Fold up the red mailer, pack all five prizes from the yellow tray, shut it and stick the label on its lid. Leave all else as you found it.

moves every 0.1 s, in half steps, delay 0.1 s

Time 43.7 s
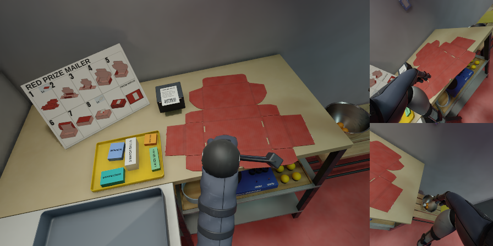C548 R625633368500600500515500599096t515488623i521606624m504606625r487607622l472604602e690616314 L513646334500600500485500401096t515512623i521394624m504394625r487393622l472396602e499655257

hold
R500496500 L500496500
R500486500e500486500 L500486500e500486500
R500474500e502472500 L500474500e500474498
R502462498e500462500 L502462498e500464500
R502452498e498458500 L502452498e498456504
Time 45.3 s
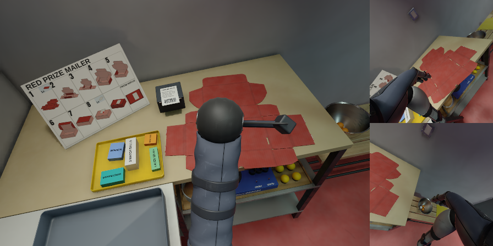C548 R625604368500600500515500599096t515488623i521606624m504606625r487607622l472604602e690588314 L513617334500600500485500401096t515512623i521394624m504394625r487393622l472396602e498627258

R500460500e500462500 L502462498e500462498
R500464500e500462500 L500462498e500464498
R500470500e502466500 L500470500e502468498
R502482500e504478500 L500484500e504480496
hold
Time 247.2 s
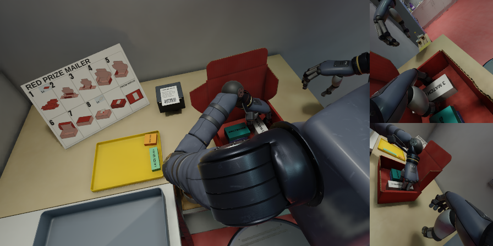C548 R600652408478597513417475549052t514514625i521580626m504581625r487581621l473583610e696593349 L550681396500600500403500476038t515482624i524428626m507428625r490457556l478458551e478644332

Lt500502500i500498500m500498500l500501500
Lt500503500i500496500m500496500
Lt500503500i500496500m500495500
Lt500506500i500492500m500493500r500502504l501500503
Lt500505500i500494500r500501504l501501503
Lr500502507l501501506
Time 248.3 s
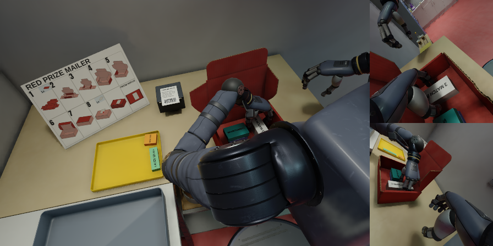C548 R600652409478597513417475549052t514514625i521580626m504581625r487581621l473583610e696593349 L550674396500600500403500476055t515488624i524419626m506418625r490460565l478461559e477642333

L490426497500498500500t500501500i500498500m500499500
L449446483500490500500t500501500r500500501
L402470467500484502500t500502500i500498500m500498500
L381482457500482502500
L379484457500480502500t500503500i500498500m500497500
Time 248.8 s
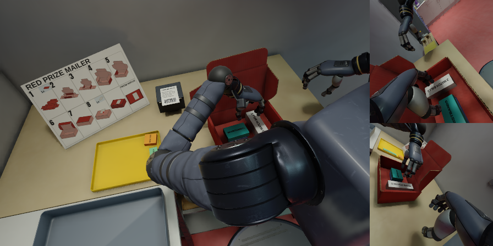C548 R600652409478597513417475549052t514514625i521580626m504581625r487581621l473583610e696593349 L532661390499600501406499466058t515489624i524417626m507416625r490460566l478461559e463638326

L381484459502480502500m500498500
L383482462502480502500t500503500i500497500m500498500
L383484462500480502500e440466410
L381486463500478502500t500502500m500498500
L378488469502474504500
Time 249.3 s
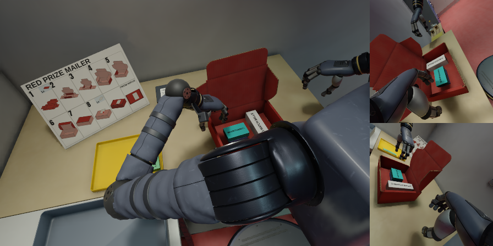C548 R600652409478597513417475549052t514514625i521580626m504581625r487581621l473583610e696593349 L499656380497600502415499447064t515493624i524414626m507414625r490460566l478461559e444629301

L378490477502468504500
L379496485502464504500
L376500491503460506500
L374500495503458506500
L377502501503454506500
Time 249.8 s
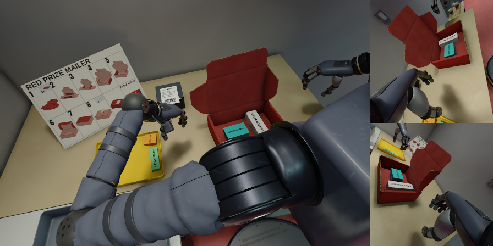C548 R600652408478597513417475549052t514514625i521580626m504581625r487581621l473583610e696593349 L464655376492600503439497421065t515493624i524414626m507413625r490460566l478461559e435613280

L390512520503444506500
L406522542505436508500
L436532567505428510500i500499500
L467536579505430508500
L489522555505456507500
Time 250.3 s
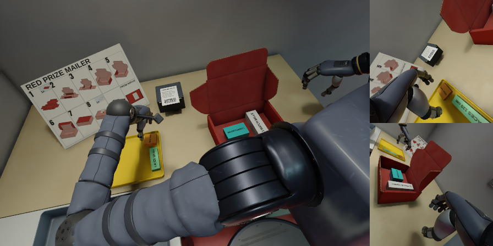C548 R600652408478597513417475549052t514514625i521580626m504581625r487581621l473583610e696593349 L442661388485599499495499400065t515493624i524413626m507413625r490460566l478461559e438620286

L500506522504484504500
hold
hold
hold
hold
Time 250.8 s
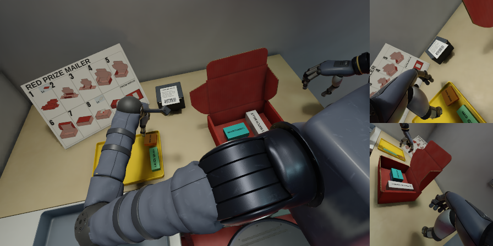C548 R600652408478597513417475549052t514514625i521580626m504581625r487581621l473583610e696593349 L441662391483598500502500400066t515494624i524413626m507413625r490460566l478461559e440623288

L502502502
hold
L502500500
hold
hold
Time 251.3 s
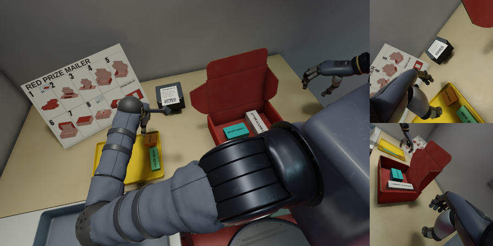C548 R600652408478597513417475549052t514514625i521580626m504581625r487581621l473583610e696593349 L442662391483598500502500400066t515494624i524413626m507413625r490460566l478461559e440623289

hold
L500506500498526498500t500498500m500501500
L498514500494552495500t500494500i499502500m500503500r500500499l501500499
L496516500494560495500t500497500i500503500r500501500l501500500e493490507
L496516500497560494500t500492500i500509500m500509500r500500501
L500516500495560493500t500496500i500511500m500510500r500500501
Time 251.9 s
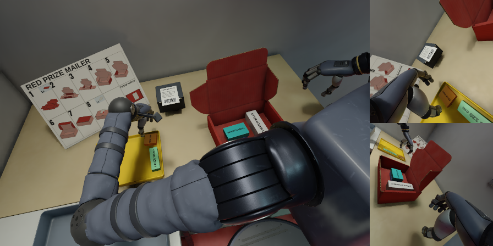C548 R600652408478597513417475549052t514514625i521580626m504581625r487581621l473583610e696593349 L442665391485599501472497404060t515490624i524414626m507415625r490460566l479461559e438621289

L500514500494560495500t500492500i500512500m500508500
L500514500497562494500t500491500i500505500m500505500
L498516500495562493500t500490500i500506500m500505500
L498516502494560495500t500491500i500506500m500505500
L498514502494560495500m500508500
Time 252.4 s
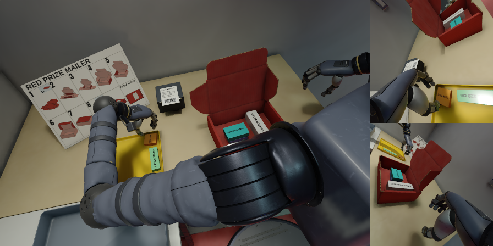C548 R600652408478597513417475549052t514514625i521580626m504581625r487581621l473583610e696593349 L442670391494600503420497440034t515477624i524428626m507427625r490460566l479461559e441622304

L500516500494560495500t500496500i500506500m500505500
L500518502494560495500t500496500i500506500m500508500
L498524502496554496500t500496500i500506500m500505500
L498530502496546498500t500495500i500505500m500505500
L500534500496526500500t500495500m500504500
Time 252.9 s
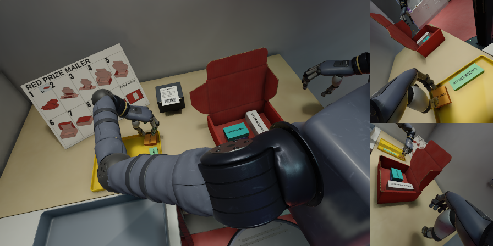C548 R600652409478597513417475549052t514514625i521580626m504581625r487581621l473583610e696593349 L441675392500600501400500490018t515470625i524438626m507437625r490460566l479461559e447620323

L500530500500508500500t500498499i500502499m500501499
L500520498t500494498i499504499m500504499r500500498l500500499
Lt500499500i500501500m500501500r500500499l500500501
Li500499501l500500501
Lt500499500i500501500l500500501
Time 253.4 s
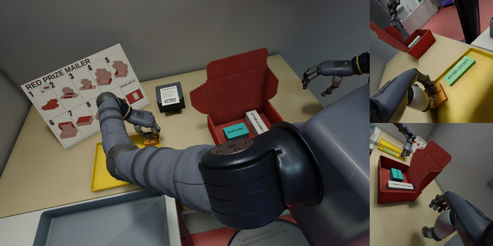C548 R600652408478597513417475549052t514514625i521580626m504581625r487581621l473583610e696593349 L442680392500600501400500498008t515465624i523442625m507441625r490460565l479461560e448621325

L498502500t501493498i500503499m500503499r500500498l500500498
L498504500m500504499r500500497l501500497
L498506500t500497499i500501499m500502499
L490506499t499506502i500496501m500497501r500500502l500500501
L500500500i500495501r500500502
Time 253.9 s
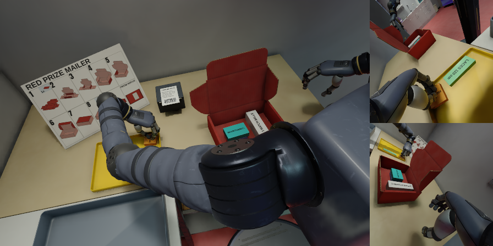C548 R600652408478597513417475549052t514514625i521580626m504581625r487581621l473583610e696593349 L441681392500600501400500498001t516459622i524444624m507444624r490460563l479461557e448621326

Li500496501r500500502
Lr500500501
Li500500501
Lt499502500
hold
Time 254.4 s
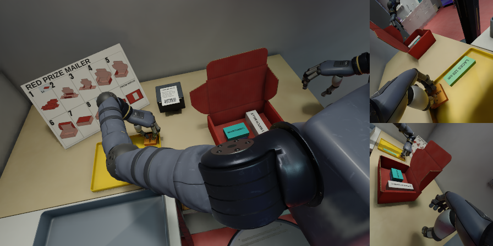C548 R600652408478597513417475549052t514514625i521580626m504581625r487581621l473583610e696593349 L442680392500600500400500498010t515465624i523440626m507440625r490460566l478461559e448621325

L488504499t500501500
L470506495
L464508493498500500500i500501499
L470508493
L474508494
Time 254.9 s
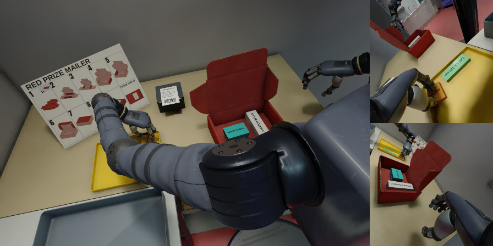C548 R600652408478597513417475549052t514514625i521580626m504581625r487581621l473583610e696593349 L436680391501600500400501498011t515466624i524439626m507440625r490460566l478461559e449618329

L476506494i500502499
L482506496
hold
hold
hold
L500482500t500503500i501496500m500496500
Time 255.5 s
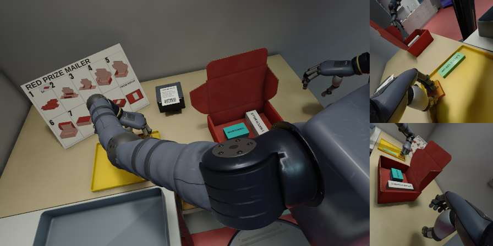C548 R600652408478597513417475549052t514514625i521580626m504581625r487581621l473583610e696593349 L433681390501600500400501498010t515466624i524441625m507440625r490460566l478461559e449617331

L500464498t500505500i501494501m500494501
L500458498t500513500i500486500m500487500
L502462498t500504500i499496500m500496500
L504462500t500510500i499491500m500491500
L504464500t500514500i500486500m500487500
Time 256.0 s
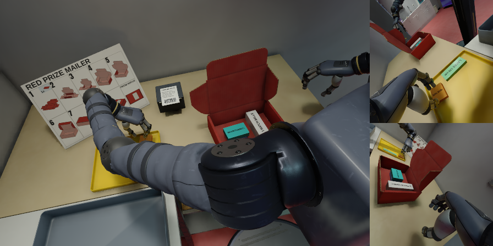C548 R600652408478597513416475549052t514514625i521580626m504581625r487581621l473583610e696593349 L433673390500600500400500498030t515475624i524431625m507430625r490460566l478461559e446616327

L502478500t500518500i500482500m500482500
L500494500500500500500i500487500
Lt500507500
hold
hold
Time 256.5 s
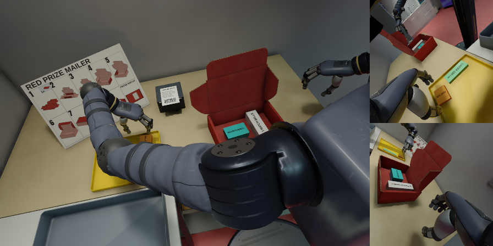C548 R600652409478597513417475549052t514514625i521580626m504581625r487581621l473583610e696593349 L433668390500600500400500498065t515493624i524413625m507413625r490460566l478461559e445615326

hold
hold
L500498500
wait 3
L508536495520500502500t500496500i500502500m500501500
L517570491536500501500t501492500i500504500m500504500r500499499l501500499
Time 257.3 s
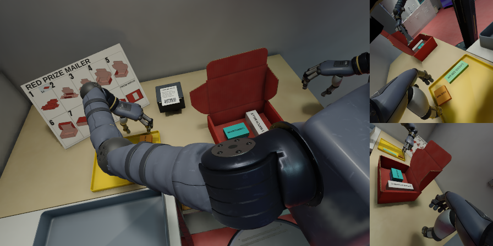C548 R600652409478597513417475549052t514514625i521580626m504581625r487581621l473583610e696593349 L434668391500600502400500498066t515494624i524413625m507413625r490460566l478461559e444618322

L511572491526500500500t500497500i500502500m500501500r500500501l501500500
L502560496t500501500m500501500r500500501
L502540502r500500501l500500501
L502518502t500496500i500504500m500504500
L500504500502500500500t500496500i500505500m500505500
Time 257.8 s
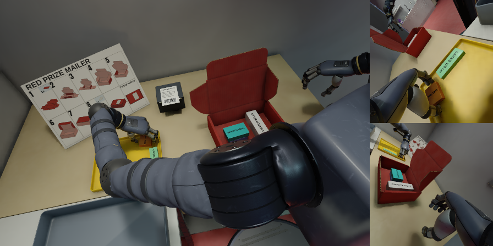C548 R600653409478597513417475549052t514514625i521580626m504581625r487581621l473583610e696593349 L436684390499599517400500498061t515491624i524416625m507415625r490460566l479461560e446624317

Lt500496500i500505500m500505500
Lt500496500i500505500m500505500
Lt500496500i500505500m500505500
Lt500496500i500505500m500505500
Lt500501500i500505500m500501500
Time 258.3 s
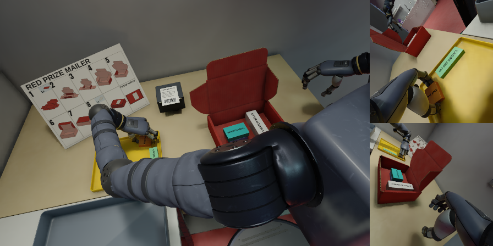C548 R600652409478597513417475549052t514514625i521580626m504581625r487581621l473583610e696593349 L436684390500598518400500498048t515485625i524422625m507422625r490460566l479461560e446624316

Lt500496500i500501500m500501500
Lt500490499i500503500m500503499r500500497l500500498
Lt501484497i500505499m500506498l501500497
Lm500507498r500500497
Lt501485498i499508499m499509498r500500497l501499497
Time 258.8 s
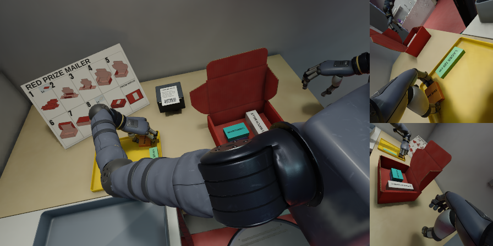C548 R600652409478597513417475549052t514514625i521580626m504581625r487581621l473583610e696593349 L436684390499598518400500498045t515483624i524423625m507423625r490460563l479461557e446624316

Lr500500497
Lr500500497l500500498
Lr500500497l500500498
L500494500
L500458500r500499497l500499498
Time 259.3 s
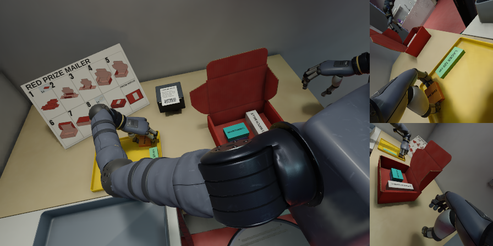C548 R600652409478597513417475549052t514514625i521580626m504581625r487581621l473583610e696593349 L436684390499598518400500498045t515484625i523424625m506424625r490460559l479460554e446624316

L500416500
L500396496e474466480
L505398486500498500500m500507498r499499499l500499498
L514418457500492500500
L528444428498488498500
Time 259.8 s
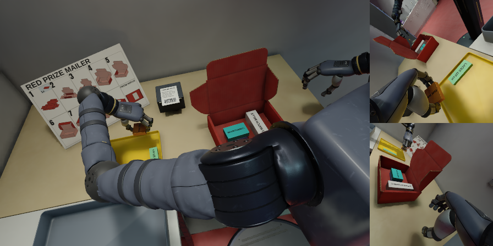C548 R600652409478597513417475549052t514514625i521580626m504581625r487581621l473583610e696593349 L437661387498598518400499496045t515484625i523424625m506424625r490459557l478459552e440618311

L564470429500488498500r500499499
L601490451500488498500
L620500478498490498500
L624502501500492498500
L628502509500494498500e509520509
